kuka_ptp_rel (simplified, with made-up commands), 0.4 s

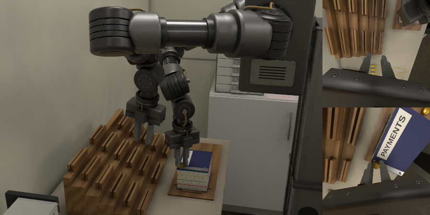R joints 69 -13 -114 94 -73 -22 70, 310 57 109, 0 0 -100, -79 -62 0, 19. L joints 97 31 -118 131 -64 -20 87, 408 195 259, 13 -8 -99, -98 15 -14, 28. Torso joints 924. Base. Camera 101 1290 830, 21 -90 -38, -98 -22 0

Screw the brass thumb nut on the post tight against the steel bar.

R: PTP_REL {A1 0.14, A2 0.00, A3 0.05, A4 0.23, A5 -0.16, A6 0.00, A7 47.69}
R: GRIP(0.0)
L: PTP_REL {A1 0.18, A2 -0.02, A3 0.05, A4 0.14, A5 -0.08, A6 0.14, A7 0.18}
SET_torso({t1 -1.2})
